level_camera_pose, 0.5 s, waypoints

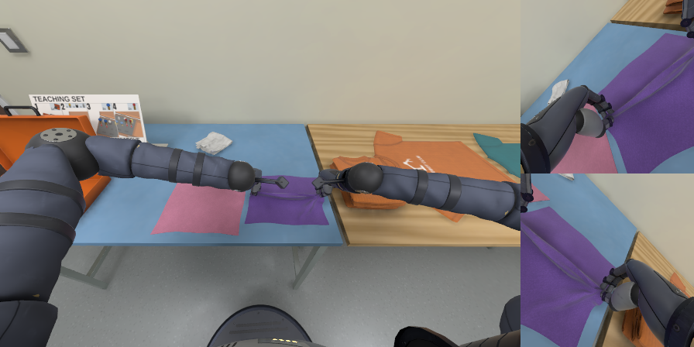R 218 491 379, 0 100 1, -11 -1 99, 0, tips 16 42 122, 23 57 124, 6 56 124, -10 43 56, -22 42 51. L -18 492 383, 0 100 1, -15 1 -99, 0, tips 16 -44 122, 23 -57 125, 7 -56 124, -10 -43 56, -22 -42 51. Base. Head -3 46. Camera 532, 0 72 70, 100 0 0
R554623345500600501489499599000t500500500i500500500m500500500r500500500l500500500 L496623346500600501485501401000t500500500i500500500m500500500r500500500l500500500 B500500500 E500500

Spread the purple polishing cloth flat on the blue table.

R554612344500600501488499599000t501508497i500496499m500496498r500499501 L495612343t500495498i500503498m500503498l501500500 B499500500
